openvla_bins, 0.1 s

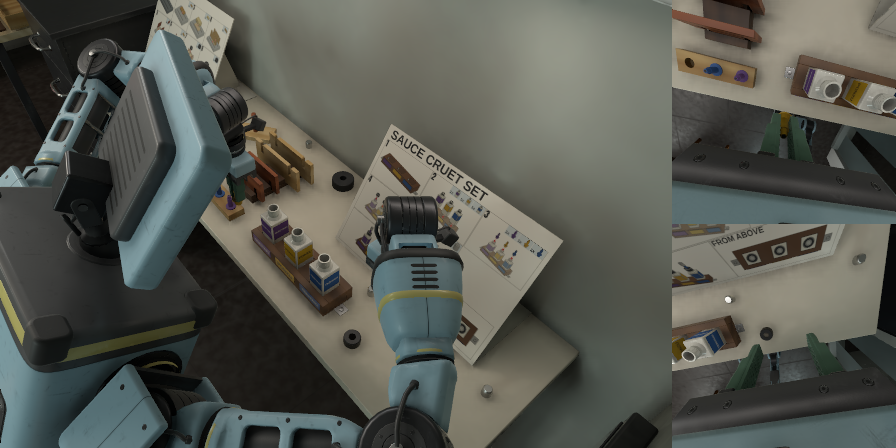R 101 135 864, -2 68 74, 64 57 -51, 62. L -212 -66 1073, -2 68 74, 63 58 -52, 11. Base. Camera 897, 1 -68 -73

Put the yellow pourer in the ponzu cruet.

128 128 128 128 128 128 143 142 134 118 128 128 128 0 128 128 128
